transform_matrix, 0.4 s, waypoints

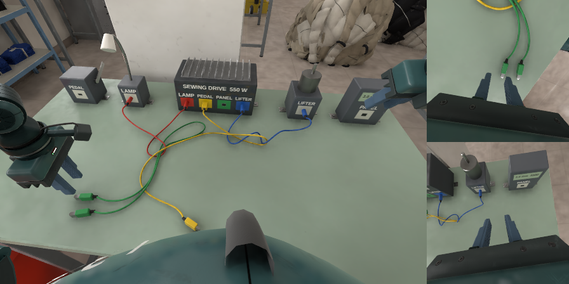R 498 -296 1008, 50 7 -87, 15 -99 0, 30. L 307 349 876, 1 -2 -100, -98 -18 -1, 30. Base. Head 7 48. Camera 107 9 1274, 66 8 -74, 12 -99 0
right matrix: 0.857 0.146 0.495 0.498 0.128 -0.989 0.069 -0.296 0.500 0.004 -0.866 1.008; gripper: 0.030
left matrix: 0.178 -0.984 0.014 0.307 -0.984 -0.179 -0.016 0.349 0.018 -0.011 -1.000 0.876; gripper: 0.030
base: 0.000 0.000 0.000
head: 0.122 0.839

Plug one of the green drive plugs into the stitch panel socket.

right matrix: 0.858 0.144 0.493 0.498 0.127 -0.990 0.067 -0.296 0.498 0.005 -0.867 1.007
left matrix: 0.177 -0.984 0.014 0.294 -0.984 -0.177 -0.006 0.346 0.008 -0.013 -1.000 0.834
